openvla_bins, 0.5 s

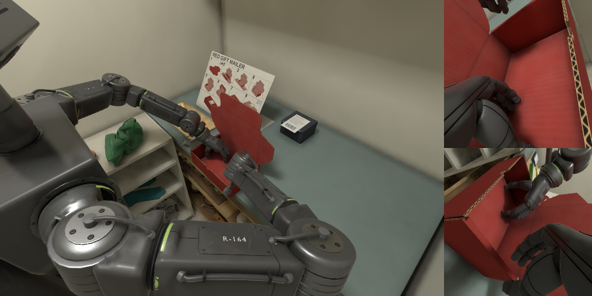R 90 78 782, 55 39 74, -46 -59 66, 26, tips 10 19 104, 17 58 105, 4 58 105, -11 58 102, -24 58 92. L -22 47 947, 6 72 69, -96 -14 24, 62, tips 13 0 105, 18 -77 105, 3 -74 105, -11 -77 102, -23 -77 91. Base. Camera 1488, -6 -71 -70

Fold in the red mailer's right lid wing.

131 135 108 123 129 201 194 129 120 128 128 136 128 128 137 128 128 139 128 128 138 127 128 128 128 128 129 128 194 128 127 128 128 128 128 128 126 128 128 128 128 128 128 128 128 128 128
